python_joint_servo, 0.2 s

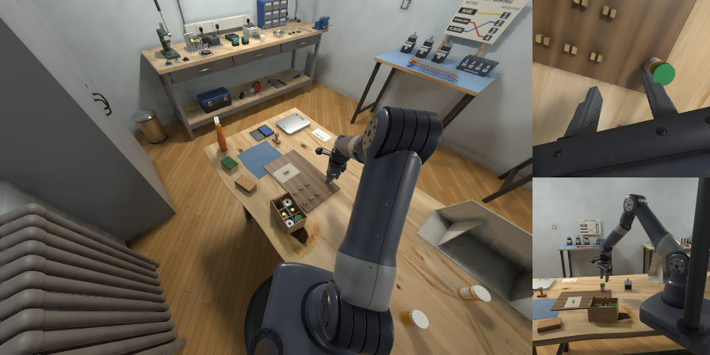R joints -3 51 78 1 44 -87, 593 36 141, 12 2 -99, 99 0 12, 50. Torso joints 572. Base. Camera 13 175 810, 58 17 -79, 28 -96 0
arm.servo_j([-0.061, 0.896, 1.360, 0.021, 0.764, -1.523])
arm.gripper.move(0.050)
torso.move(0.572)
base.move(0.000, 0.000, 0.000)

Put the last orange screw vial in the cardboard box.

arm.servo_j([-0.023, 1.043, 1.099, 0.003, 0.965, -1.555])
